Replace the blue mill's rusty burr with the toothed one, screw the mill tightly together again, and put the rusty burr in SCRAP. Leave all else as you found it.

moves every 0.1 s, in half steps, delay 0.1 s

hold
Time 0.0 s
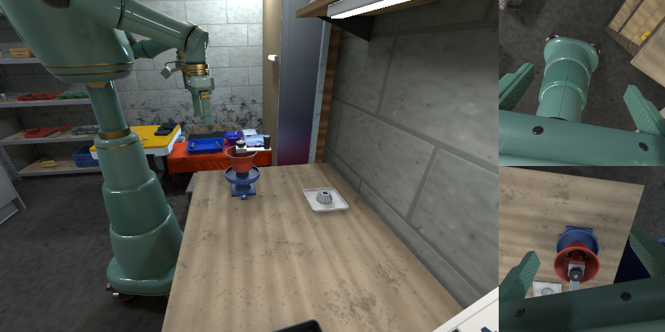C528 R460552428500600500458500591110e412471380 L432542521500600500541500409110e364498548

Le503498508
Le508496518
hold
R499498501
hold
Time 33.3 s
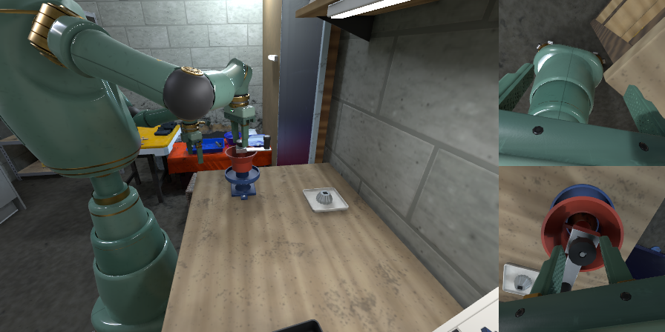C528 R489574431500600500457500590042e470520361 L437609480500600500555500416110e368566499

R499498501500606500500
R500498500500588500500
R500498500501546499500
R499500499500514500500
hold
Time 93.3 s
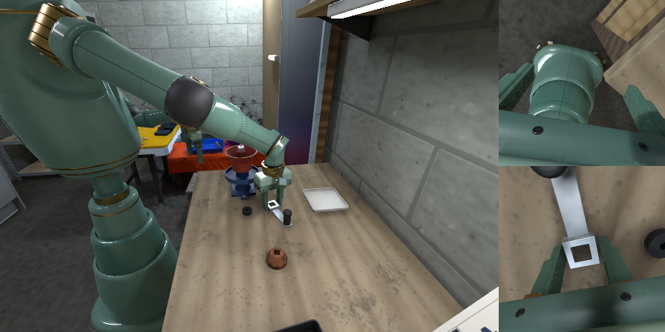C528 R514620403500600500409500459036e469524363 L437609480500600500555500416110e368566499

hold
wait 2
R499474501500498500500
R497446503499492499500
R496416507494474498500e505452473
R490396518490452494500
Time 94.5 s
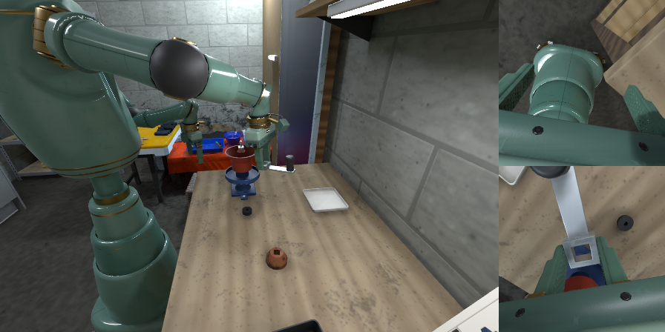C528 R506581415509600497461501408036e469508353 L438609480500600500555500416110e368566499

R442414566499436507500
R439428563501446511500
R444446557501458511500
R457474542501470508500
R472500526500480506500
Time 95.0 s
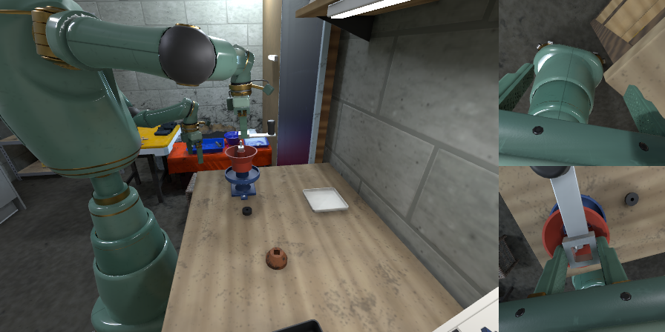C528 R491565429502600500505500400036e473504359 L437609480500600500555500416110e368566499

R487522512502490504500
R497532503501496501500
R500534500e500510506
R499530501e500506503
R497516500
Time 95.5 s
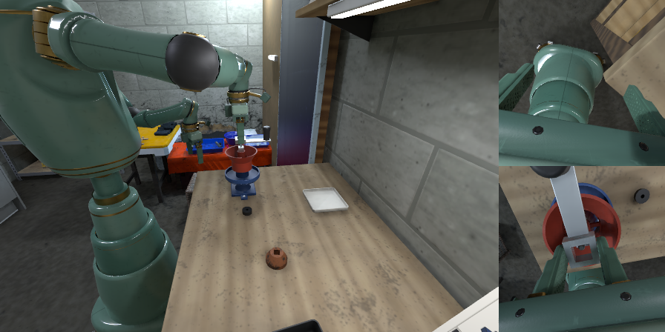C528 R490572431500600500510500400036e473507361 L438609480500600500555500416110e368566499

R499504499
hold
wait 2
R500500500
R500502500
R500504500
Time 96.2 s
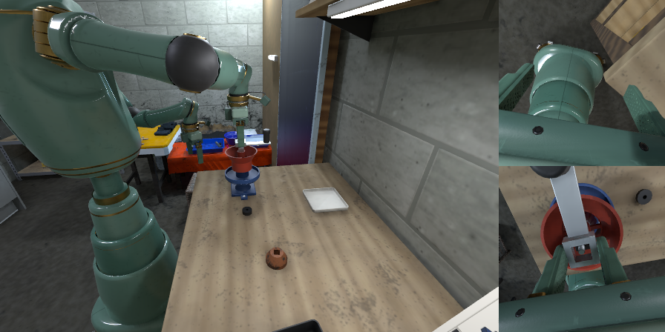C528 R490574431500600501510500400036e473508361 L437609480500600500555500416110e368566499

R500508500
R500510500
R500508500
R499508501
R497510500
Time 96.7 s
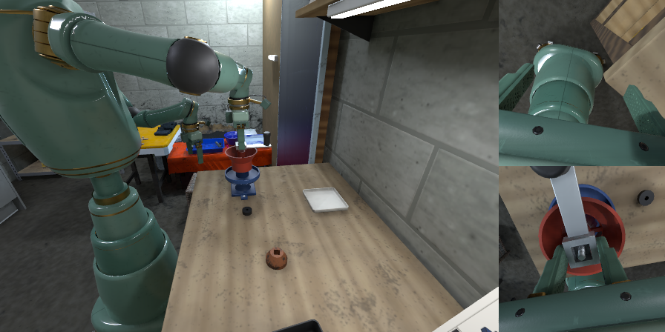C528 R490577431500600501510501400036e473509361 L438609480500600500555500416110e368566499

R499510499
R499508499
R500506500
hold
hold
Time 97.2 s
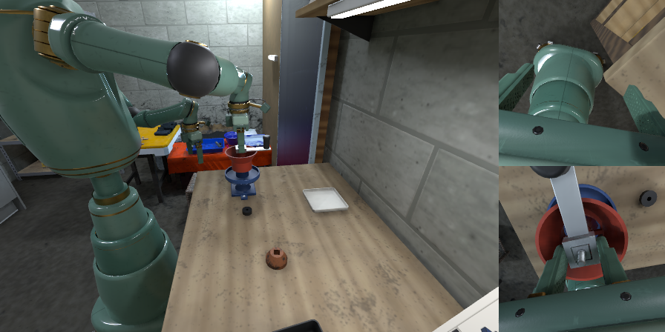C528 R490580431500600500510500400036e473510361 L437609480500600500555500416110e368566499

hold
hold
R500500500500500500516
hold
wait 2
R497486500
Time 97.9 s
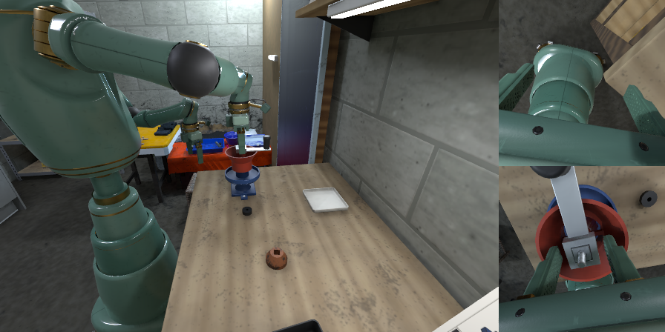C528 R490580431500600500510500400052e473510361 L437609480500600500555500416110e368566499

R497462500
R499440499499498499500
R499428499499496499500
R498422496499490501500
R496420486499478501500
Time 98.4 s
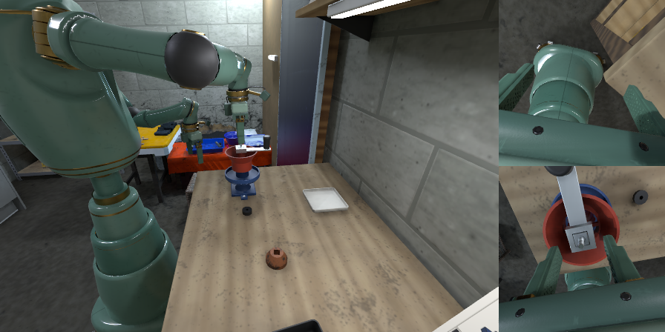C528 R490568431501600500511500401052e473505360 L437609480500600500555500416110e368566499

R497442470500468500500
R497482452500464500500
R499526438499462501500
R500564431499460501500
R503586430500462500500
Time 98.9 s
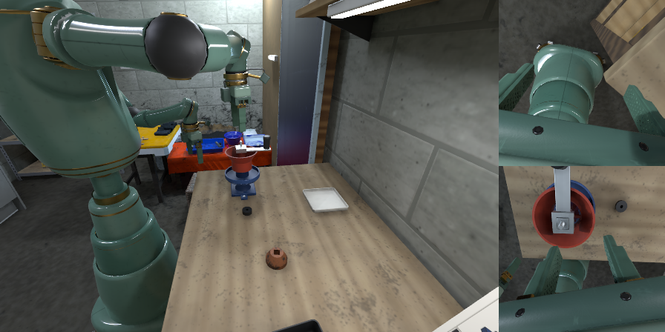C528 R489559421501600500539500408052e469502351 L437609480500600500555500416110e368566499

R506596433500466500500
R507602437500468500500
R509604444500470500500
R511602451500472500500
R511598457499474499500
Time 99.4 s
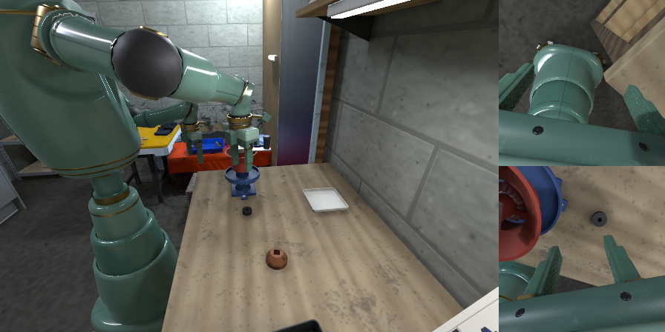C528 R491589402500600500568500427052e461509341 L437609480500600500555500416110e368566499

R509582468499478499500
R506560481501482499500
R504536493501488499500
hold
hold
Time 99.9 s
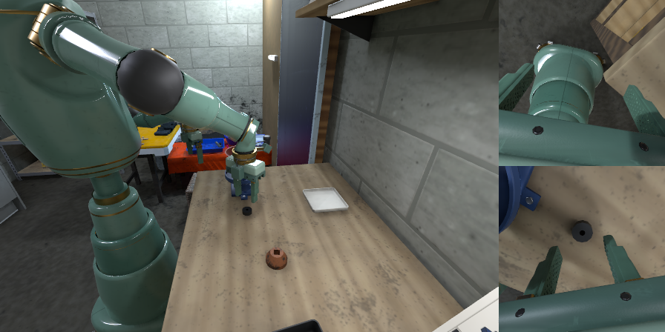C528 R493606396500600500579500439052e461513343 L437609480500600500555500416110e368566499

R500498500
hold
R500510500e504496504
R500528500
R500540500
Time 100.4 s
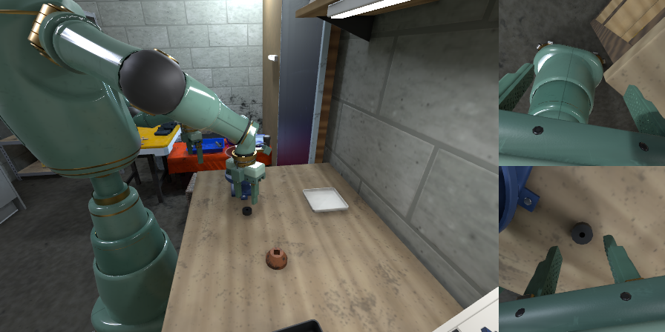C528 R494609396500600500580500440052e462514344 L437609480500600500555500416110e368566499

R499546499
R500540500500498500500
R500534500
R499524501
hold
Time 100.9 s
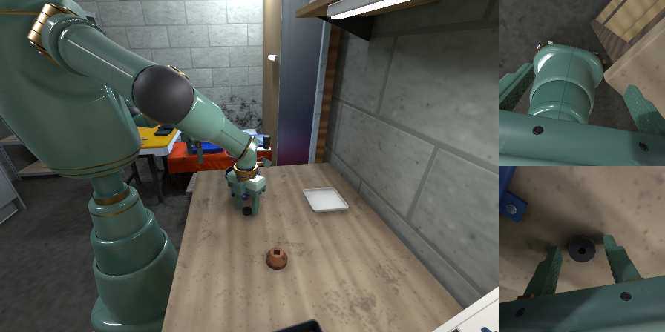C528 R494619396500600500580500440052e463519348 L437609480500600500555500416110e368566499

R500500500
hold
R500498500500500500464
hold
hold
hold
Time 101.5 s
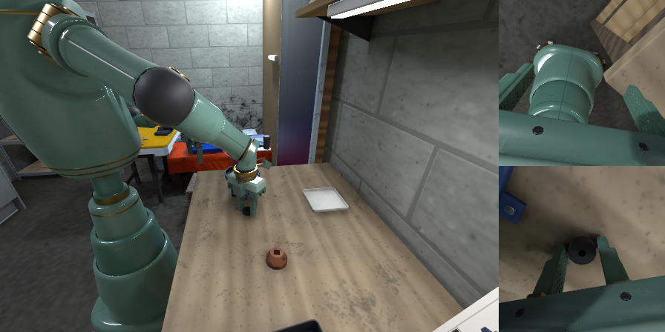C528 R494619396500600500580500440030e463519348 L437609480500600500555500416110e368566499

hold
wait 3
R499476499
R499448501
R499420507500502500500
R498400514
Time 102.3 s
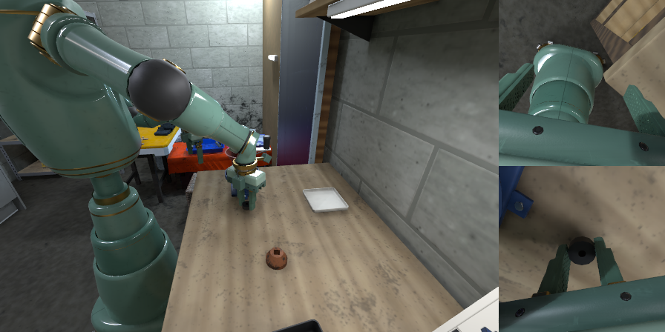C528 R494609397501600500580500440030e462514344 L437609480500600500555500416110e368566499

R497390527499504501500
R498392541499506501500
R496398555499508501500
R494402570500512503500
R492408581500516503500
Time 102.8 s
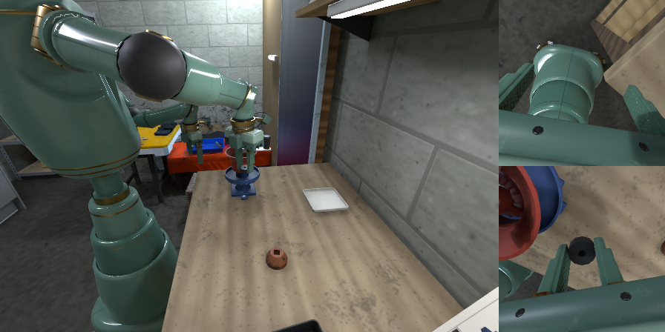C528 R493580409500600500575500434030e464507345 L437609480500600500555500416110e368566499

R490416584499520501500
R488430583499524501500e539484561
R488446574500526500500
R491472556500524500500
R492498536500520500500
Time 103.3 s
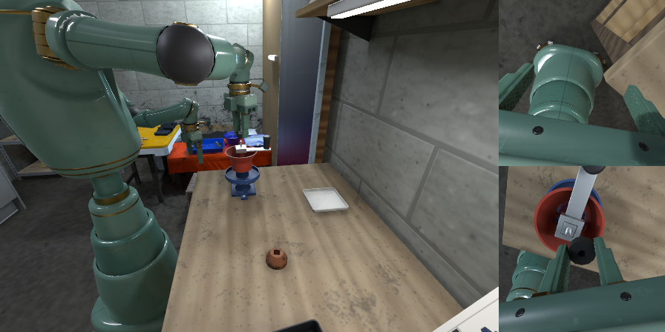C528 R490564428500600499561500421030e472504357 L437609480500600500555500416110e368566499

R497518516
R499526504501504499500
R499518501
hold
hold
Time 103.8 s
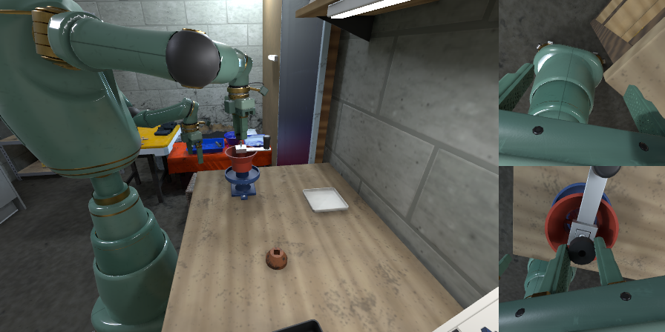C528 R490568431500600500555500417030e474506361 L437609480500600500555500416110e368566499

R499500499
R499502499
R500504500
R500506500
R500508500
R500510500
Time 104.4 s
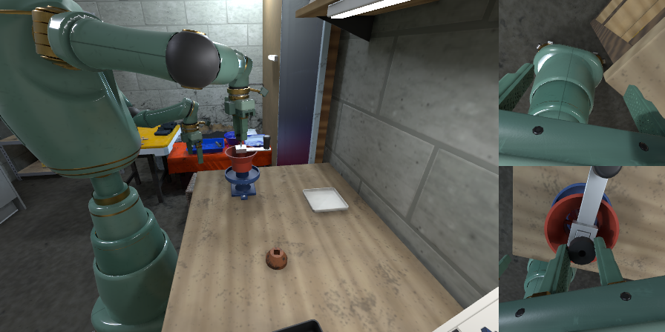C528 R490569431500600500555500417030e474506361 L437609480500600500555500416110e368566499

R500510500
R499510499
R499510499
R500510500
R499510501
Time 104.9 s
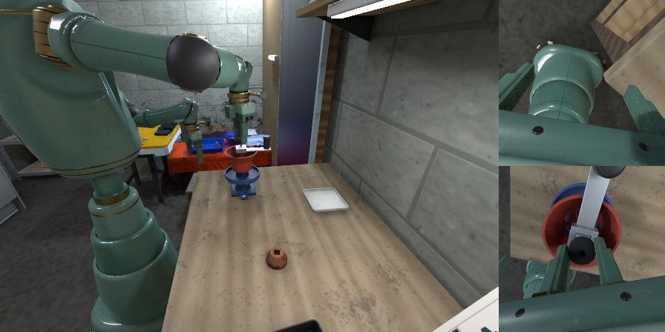C528 R490572431500600500555500417030e473508361 L437609480500600500555500416110e368566499

hold
hold
R500500500500546500500
R500500500500592500500
R500500500500608500500
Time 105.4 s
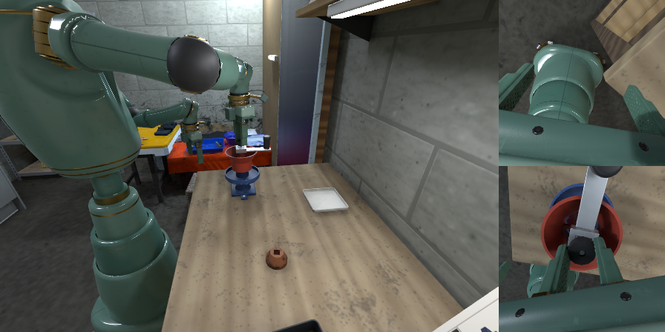C528 R490574431500600500534500406030e474508361 L437609480500600500555500416110e368566499

R499500501500610500500
R499500501501610499500
R499500501501612499500
R499500501500610500500e503486503
R499500501500610500500
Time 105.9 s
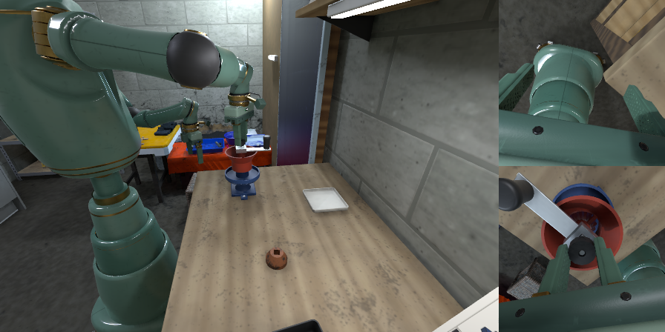C528 R490574431499600500435500424030e474505361 L437609480500600500555500416110e368566499

R499500501499610499500
R500500503499610499500
R500500503500610500500
R500500503501610499500
R500500503499610499500
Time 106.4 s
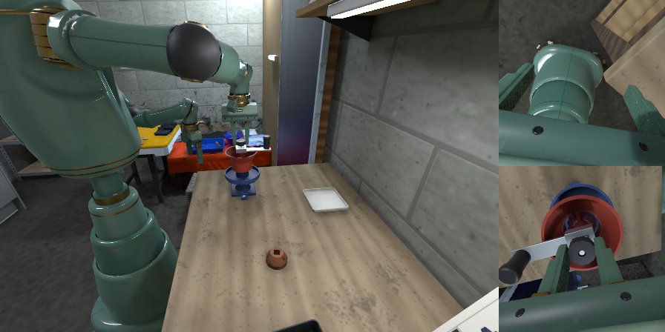C528 R490574431499600500402499518030e474503362 L437609480500600500555500416110e368566499

R500500503500610500500
R500500503501610499500
R503500503500610497500e503486505
R503500503500610497500
R503500503500610497500
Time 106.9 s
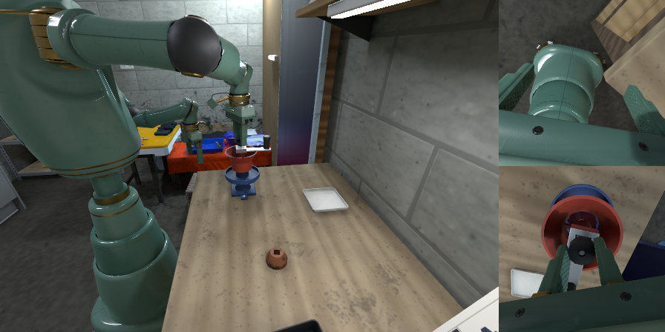C528 R489574431499600500466500594030e475500363 L437609480500600500555500416110e368566499

R501500501499612499500
R501500501499602499500
R501500501499564499500
hold
hold
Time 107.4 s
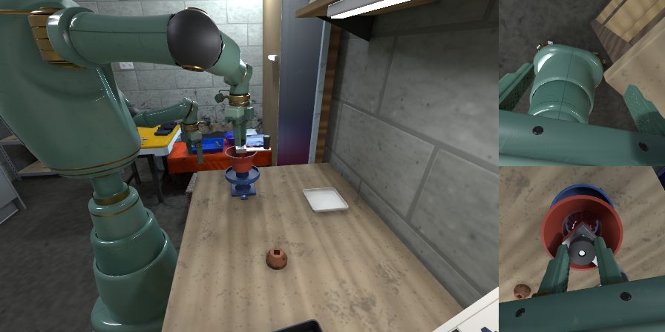C528 R489574431499600500544500590030e475499363 L437609480500600500555500416110e368566499

R503500500499500499500
hold
R503500500499500499512
hold
R501498501499490499500
R499496501500454500500
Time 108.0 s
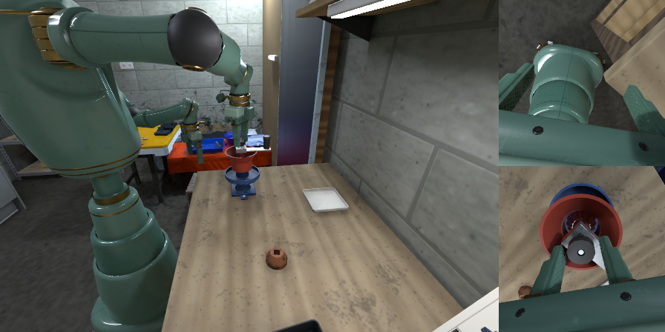C528 R490574431500600500543500590042e475499363 L438609480500600500555500416110e368566499

R497498500500414500500
R499500499500396500500
R500500500500394500500
R500500500500394500500
R499498499500394500500e500500500
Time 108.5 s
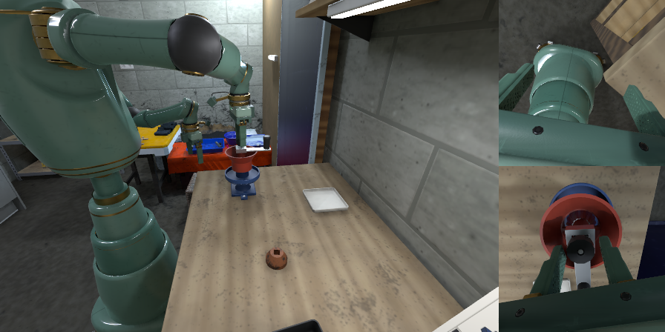C528 R490574431500600500454500589042e475501362 L438609480500600500555500416110e368566499

R499498499500394500500
R500500500500396500500
R500500500500394500500
R500500500500394500500
R499500499500394500500
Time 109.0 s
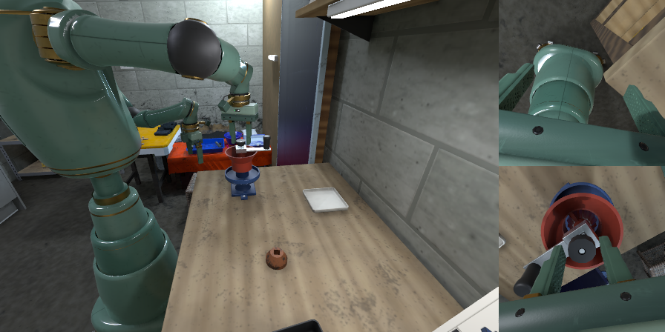C528 R490574431499600500400499509042e474503362 L437609480500600500555500416110e368566499

R500498500500394500500
R500498500500394500500
R500500500500394500500
R499500499500394500500
R499500499500394500500
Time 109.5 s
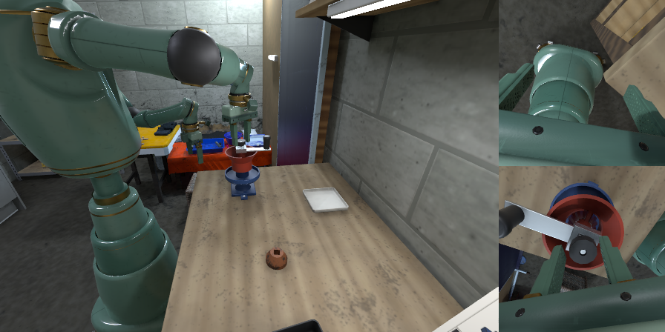C528 R490574431499600500439499421042e474506362 L437609480500600500555500416110e368566499

R497500500500394500500
R499498501500394500500
R500498500500396500500e499502499
R500498500500394500500
R500500500500394500500
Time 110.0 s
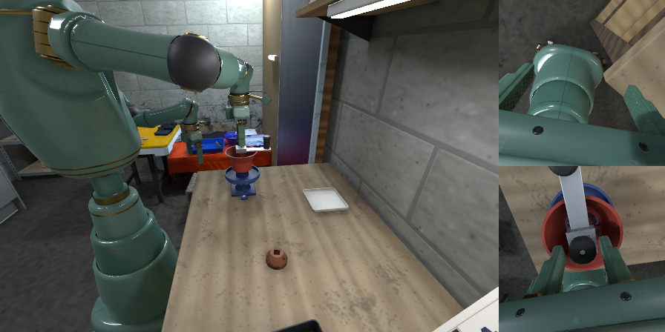C528 R490573431500600499525499403042e474507362 L438609480500600500555500416110e368566499

R499500499501394501500
R500500500501394501500
R500500500500396500500
R500498500500394500500
R497498500500402500500
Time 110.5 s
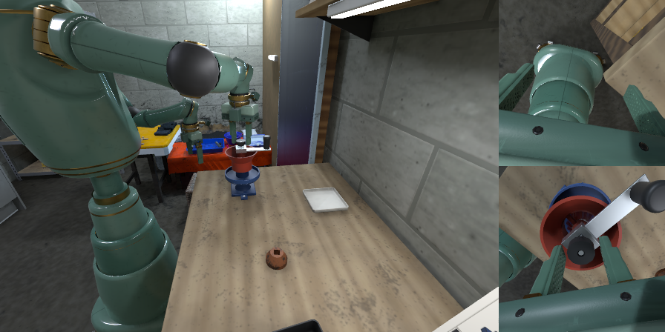C528 R490574431500600499598500479042e473511361 L437609480500600500555500416110e368566499

R499500501500438500500
hold
hold
R499498499500500500473
hold
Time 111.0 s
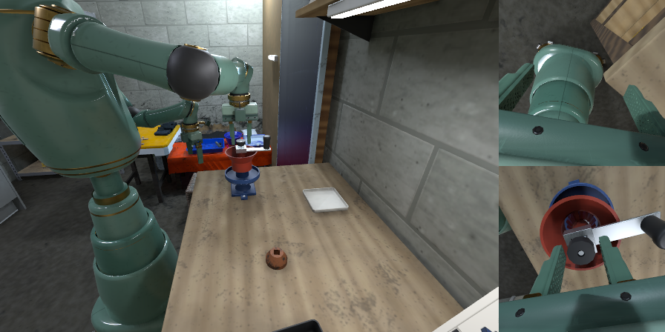C528 R490574431500600499600501507030e473511361 L437609480500600500555500416110e368566499

hold
hold
R500498500500508500500
R500498500501546499500
R500498500501586499500e503486500
R500498500500602500500
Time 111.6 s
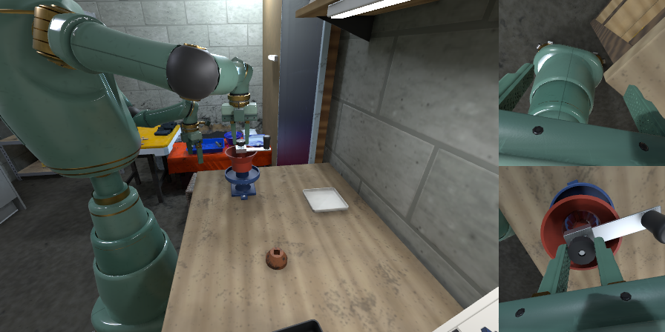C528 R490574431500600500599500483030e473510361 L437609480500600500555500416110e368566499

R500498500500606500500
R500498500500606497500
R500498500500604497500
R500498500499606499500
R500498500499606499500
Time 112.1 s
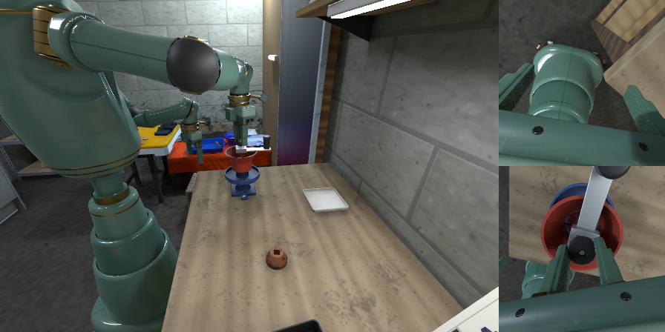C528 R490574431499600500539500408030e473508361 L438609480500600500555500416110e368566499

R500498500499606499500
R500498500499606499500
R499498501499606499500
R499498501499606499500
R499498501499606499500e504484504
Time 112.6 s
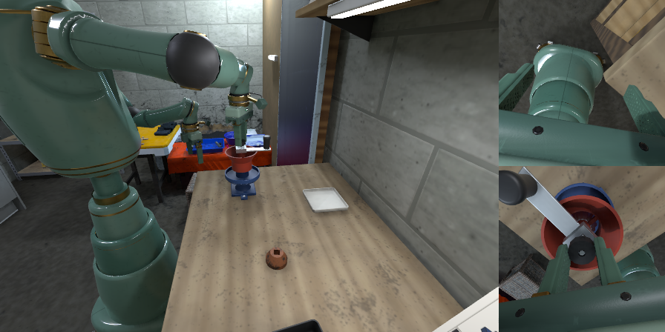C528 R490574431500600500443500418030e474506361 L438609480500600500555500416110e368566499

R499498501499606499500
R500498503499606499500
R500498503500606500500
R500498503500606500500
R500498503500606500500
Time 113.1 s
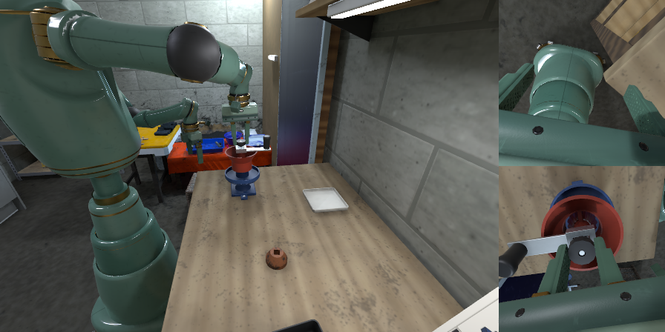C528 R490574431500600500400500495030e474504362 L437609480500600500555500416110e368566499

R500498503500606500500
R500498503500606500500
R501498501500606500500
R501498501500608500500
R501498501500606500500e503484505
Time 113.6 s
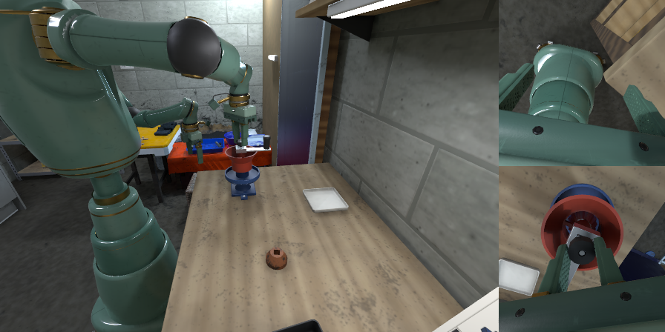C528 R490574431500600500451500587030e475501362 L437609480500600500555500416110e368566499

R501498501500606500500
R501498501500606500500
R501498501499598499500
R501498501499560499500
R501498501500522500500
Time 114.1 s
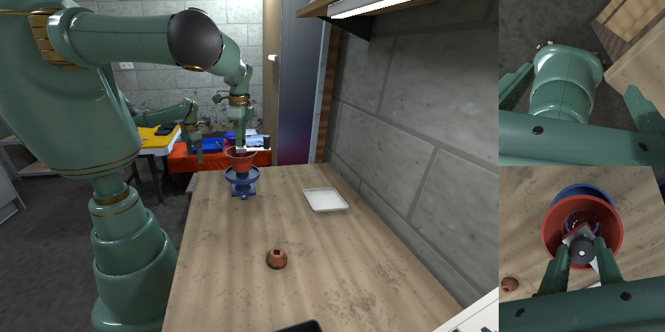C528 R490574431499600500536500593030e475499363 L437609480500600500555500416110e368566499

hold
hold
R500500500
hold
hold
hold
R500500500500500500500
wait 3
R500500500500500500512
hold
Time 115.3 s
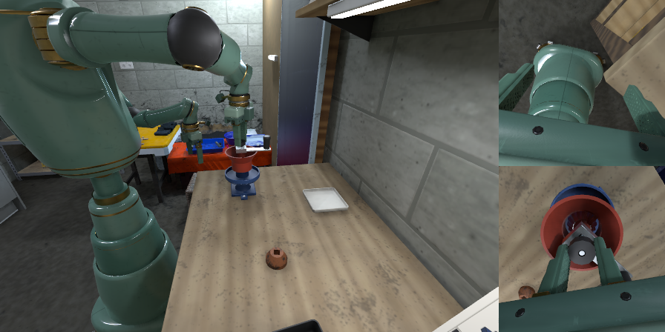C528 R490574431499600500545500589032e475499363 L437609480500600500555500416110e368566499

hold
hold
R497498500500490500500
R500498500500450500500
R501498501500412500500
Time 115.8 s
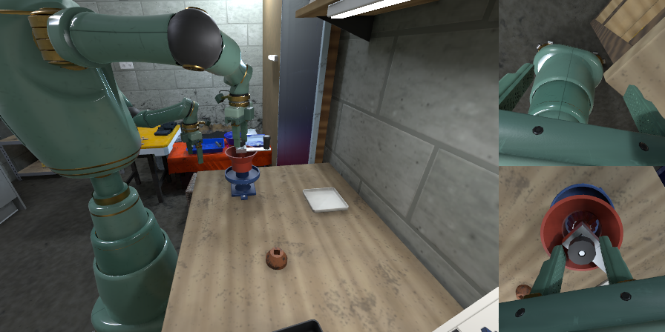C528 R490574431499600500530500595042e475499363 L437609480500600500555500416110e368566499

R500498500500396500500
R500498500500394500500
R499500499500394500500
R499500499500394500500
R500500500500394500500
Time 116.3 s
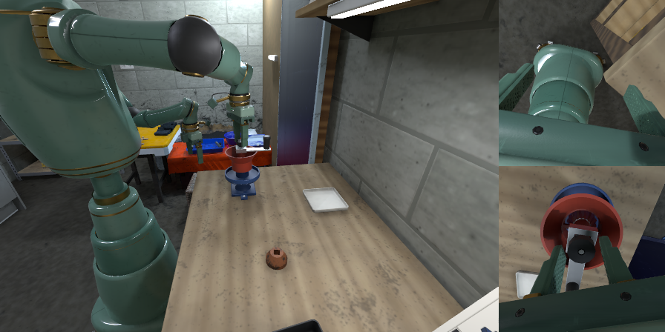C528 R490574431499600500436500577042e475502362 L437609480500600500555500416110e368566499

R500500500500394500500
R499500499500394500500
R499498499500394500500
R500498500500396500500e500502500
R500498500500394500500
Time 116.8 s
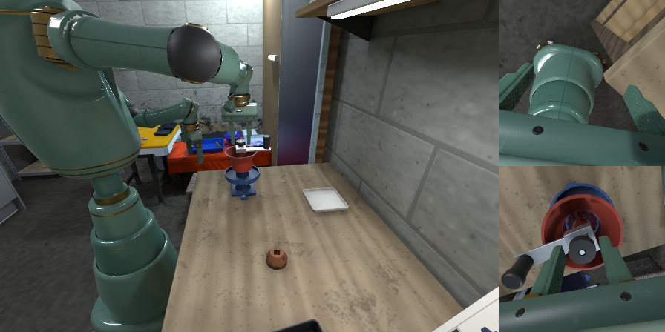C528 R490574431499600500401499487042e474504362 L437609480500600500555500416110e368566499

R500500500500394500500
R499500499500394500500
R497500500500396500500
R499500501500394500500
R500500500500394500500
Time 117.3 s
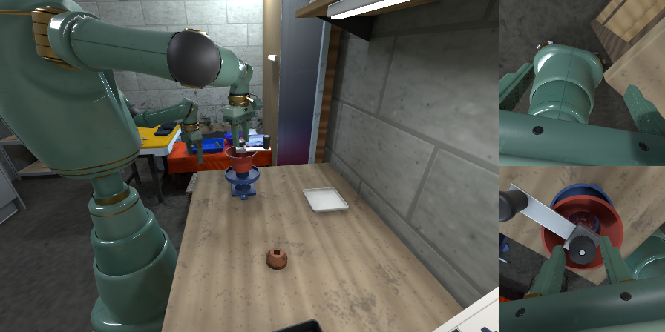C528 R490574431499600500458499409042e474507362 L437609480500600500555500416110e368567499

R500498500500394500500
R499498499500394500500
R500498500500394500500
R500500500500394500500e499502499
R499500501501394501500
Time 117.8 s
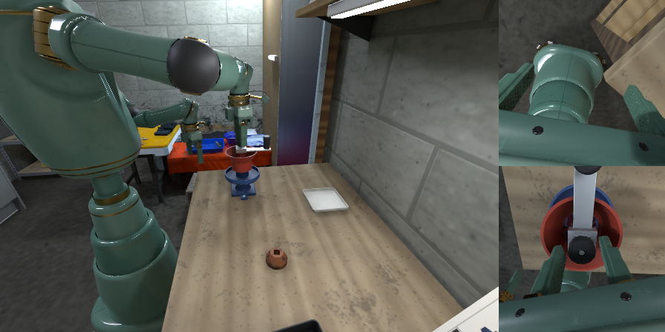C528 R490574431500600499546499411042e473509361 L437609480500600500555500416110e368567499

R500500500501394501500
R499500499500396500500
R499498499500396500500
R500498500500404500500
R500500500500442500500
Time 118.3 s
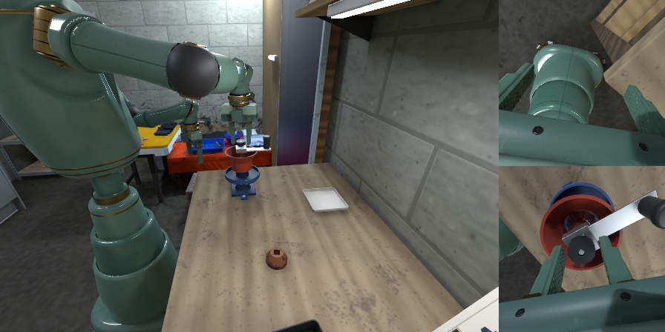C528 R490574431500600500599500490042e473511361 L437609480500600500555500416110e368566499

hold
R499500501500498500500
R499498501500500500473
hold
hold
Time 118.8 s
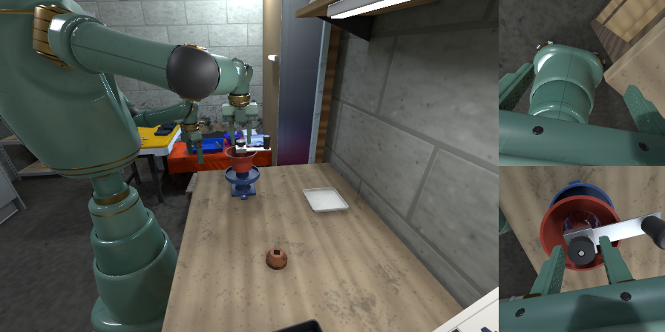C528 R490574431500600500600501507030e473511361 L437609480500600500555500416110e368566499

hold
R501500499500510500500
R501500499500550500500
R501500499500588500500
R500500500499604499500
